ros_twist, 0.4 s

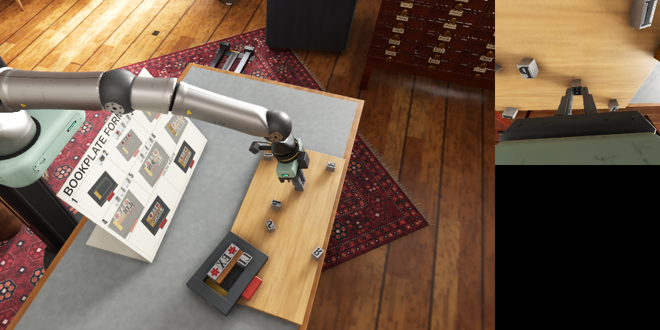R 828 164 43, 34 3 -94, -8 100 0, 19. Base. Camera 903 -435 927, -21 56 -80, 95 32 -3

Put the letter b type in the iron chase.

twist: {linear: {x: -0.019, y: -0.067, z: 0.078}, angular: {x: 0.00, y: 0.00, z: -0.10}}
gripper: {position: 0.014}
cmd_vel: {linear: {x: 0.000, y: 0.000}, angular: {z: 0.000}}
